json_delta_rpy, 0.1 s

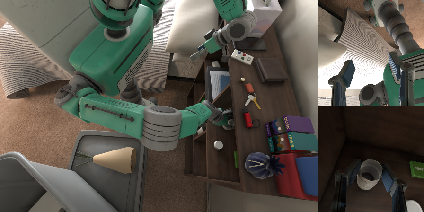R 659 26 870, 78 30 -55, 36 -93 0, 37. L 339 174 1071, -51 3 -86, -16 -99 6, 62. Base. Camera 399 -351 1582, -16 36 -92, 88 47 3

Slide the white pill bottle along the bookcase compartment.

{"right": {"position": {"x": -12.0, "y": -4.6, "z": 0.1}, "grip": 0.00}, "left": {"position": {"x": 0.4, "y": -1.1, "z": -0.6}}}
